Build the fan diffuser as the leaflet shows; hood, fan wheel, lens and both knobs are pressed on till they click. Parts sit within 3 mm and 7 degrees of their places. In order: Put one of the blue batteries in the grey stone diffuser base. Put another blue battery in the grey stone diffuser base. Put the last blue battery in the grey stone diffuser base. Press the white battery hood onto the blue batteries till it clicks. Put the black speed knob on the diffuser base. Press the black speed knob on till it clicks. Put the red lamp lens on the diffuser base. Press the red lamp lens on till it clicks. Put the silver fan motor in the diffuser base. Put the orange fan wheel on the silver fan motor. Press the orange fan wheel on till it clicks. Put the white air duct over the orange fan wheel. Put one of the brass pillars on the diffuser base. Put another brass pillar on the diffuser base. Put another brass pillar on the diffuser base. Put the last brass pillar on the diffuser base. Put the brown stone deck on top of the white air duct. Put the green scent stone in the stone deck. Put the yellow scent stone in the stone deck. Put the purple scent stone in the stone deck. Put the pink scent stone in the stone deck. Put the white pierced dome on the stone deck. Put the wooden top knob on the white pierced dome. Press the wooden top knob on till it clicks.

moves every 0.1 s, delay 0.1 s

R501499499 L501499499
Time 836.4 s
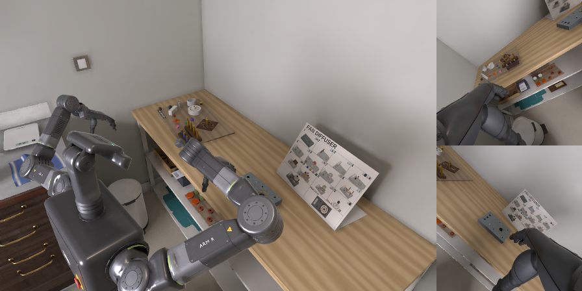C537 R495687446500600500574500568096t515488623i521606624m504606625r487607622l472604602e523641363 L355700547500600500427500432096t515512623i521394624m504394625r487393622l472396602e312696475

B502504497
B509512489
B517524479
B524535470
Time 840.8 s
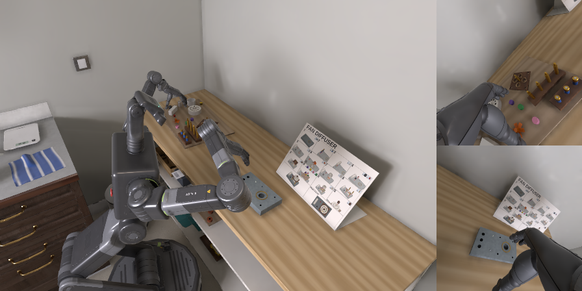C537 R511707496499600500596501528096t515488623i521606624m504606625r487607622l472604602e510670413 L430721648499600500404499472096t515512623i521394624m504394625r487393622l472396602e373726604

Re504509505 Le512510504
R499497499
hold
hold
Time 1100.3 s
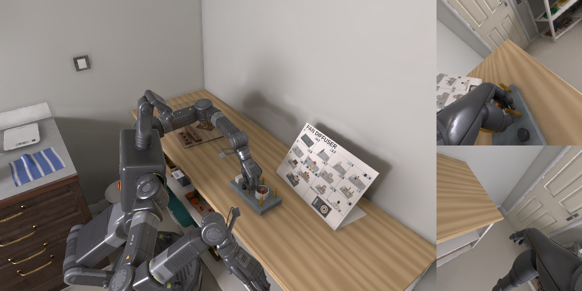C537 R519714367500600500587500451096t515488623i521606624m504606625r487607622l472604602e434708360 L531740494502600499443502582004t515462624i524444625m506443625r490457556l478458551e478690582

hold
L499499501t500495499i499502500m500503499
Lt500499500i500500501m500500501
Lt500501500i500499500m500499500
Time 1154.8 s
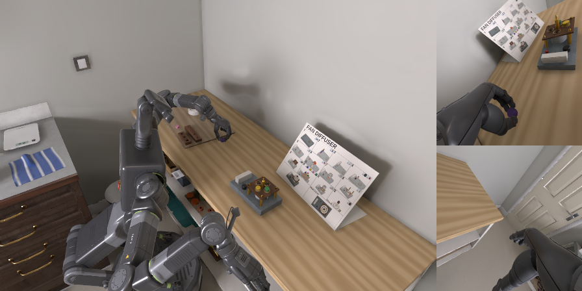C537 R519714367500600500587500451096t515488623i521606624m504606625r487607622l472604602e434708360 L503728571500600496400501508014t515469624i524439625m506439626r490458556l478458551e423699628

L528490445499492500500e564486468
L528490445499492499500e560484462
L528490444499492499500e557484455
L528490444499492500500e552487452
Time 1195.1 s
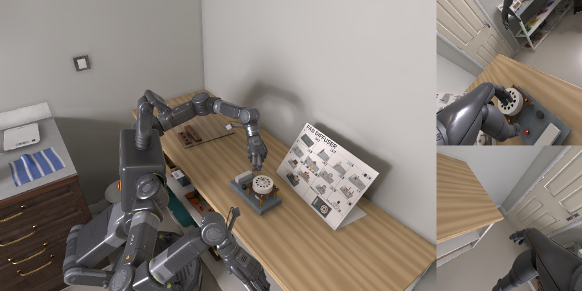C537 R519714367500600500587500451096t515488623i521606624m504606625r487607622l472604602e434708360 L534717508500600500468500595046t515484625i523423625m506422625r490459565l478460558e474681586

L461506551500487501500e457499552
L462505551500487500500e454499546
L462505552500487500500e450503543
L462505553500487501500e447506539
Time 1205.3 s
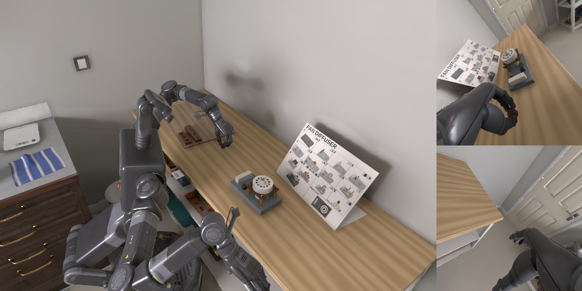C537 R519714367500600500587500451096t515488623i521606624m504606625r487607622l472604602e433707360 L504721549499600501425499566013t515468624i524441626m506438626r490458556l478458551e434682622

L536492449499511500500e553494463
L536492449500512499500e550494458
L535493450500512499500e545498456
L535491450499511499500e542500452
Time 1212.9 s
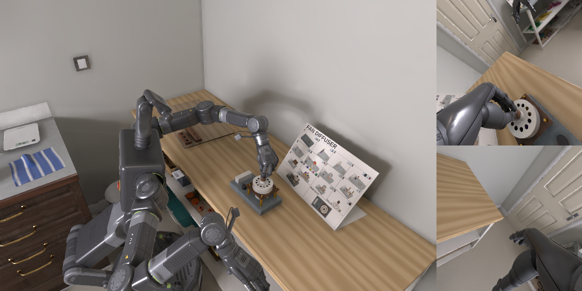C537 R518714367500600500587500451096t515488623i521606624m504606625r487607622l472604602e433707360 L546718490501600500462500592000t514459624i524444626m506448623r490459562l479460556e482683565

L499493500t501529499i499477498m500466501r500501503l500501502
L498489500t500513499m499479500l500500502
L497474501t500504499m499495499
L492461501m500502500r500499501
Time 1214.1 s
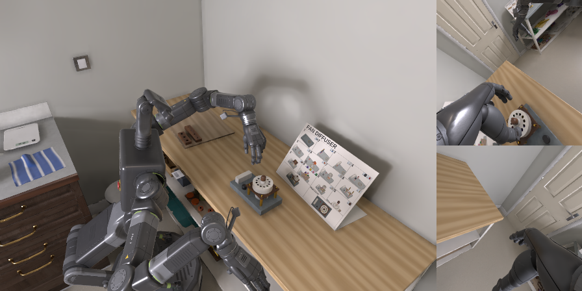C537 R519714367500600500587500451096t515488623i521606624m504606625r487607622l472604602e433707360 L530693490500600500462500592060t515491624i524416625m506415625r490460566l478461560e475668570

hold
hold
hold
L499499501
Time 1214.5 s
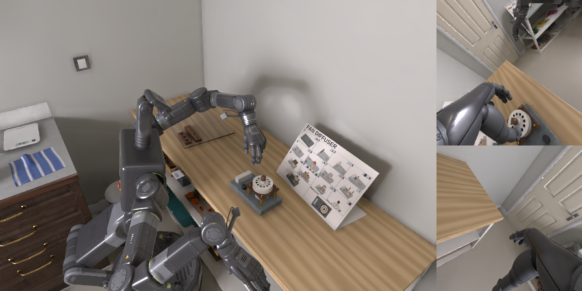C537 R519714367500600500587500451096t515488623i521606624m504606625r487607622l472604602e433707360 L530693490500600500462500592060t515491624i524416625m506415625r490460566l478461560e475668570

hold
hold
hold
hold
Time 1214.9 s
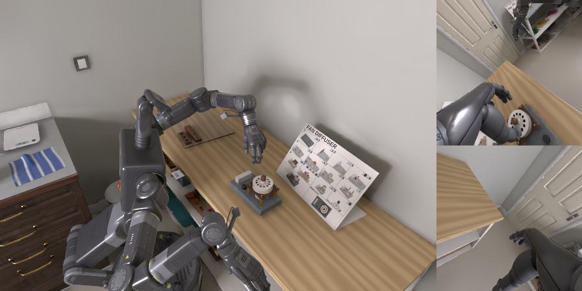C537 R519714367500600500587500451096t515488623i521606624m504606625r487607622l472604602e433707360 L530693490500600500462500592060t515491624i524416625m506415625r490460566l478461560e475668570

done
